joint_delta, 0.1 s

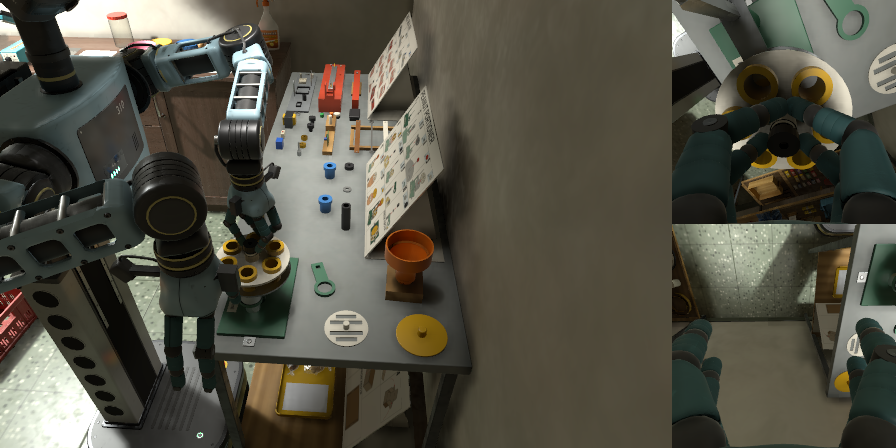R joints -15 106 30 106 -71 99 114, 404 -401 1147, 0 0 -100, 0 100 0, 112, tips 19 -66 131, 19 66 131, -19 66 131, -19 -66 131. L joints 105 1 -100 89 -75 81 60, 390 -86 1033, 0 1 -100, 90 -44 -1, 0, tips 19 8 127, 19 -4 126, -19 -19 131, -19 19 131. Torso joints 739. Base. Camera 588 -749 1631, -5 77 -64, 100 6 0

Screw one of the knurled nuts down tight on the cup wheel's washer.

R500500500500500500500500t500500500i500500500m500500500r500500500 L472485522466471520111509t500507503i500490504m500504499r500496499 B500500500
